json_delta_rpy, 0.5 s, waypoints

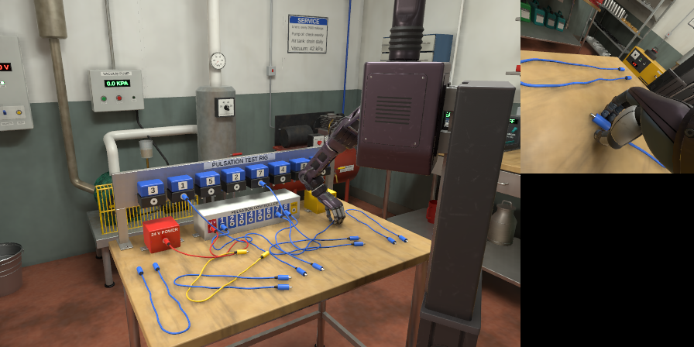R 316 -443 833, -7 -10 -99, -99 15 6, 23, tips 13 21 104, 18 56 105, 3 57 105, -11 56 102, -23 58 92. Base. Camera -100 861 1414, 48 -83 -28, -87 -50 0

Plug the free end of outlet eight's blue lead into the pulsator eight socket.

{"arm": {"position": {"x": -1.1, "y": 0.3, "z": -1.6}, "rotation": {"roll": 0.0, "pitch": 0.3, "yaw": 0.0}, "grip": 0.19, "thumb": {"thumb_x": 0.0, "thumb_y": -0.5, "thumb_z": 0.2}, "index": {"index_x": 0.0, "index_y": -9.3, "index_z": 0.1}, "middle": {"middle_x": 0.0, "middle_y": -7.5, "middle_z": 0.0}, "ring": {"ring_x": 0.0, "ring_y": -9.4, "ring_z": 0.0}, "little": {"little_x": 0.0, "little_y": -9.4, "little_z": 0.0}}}
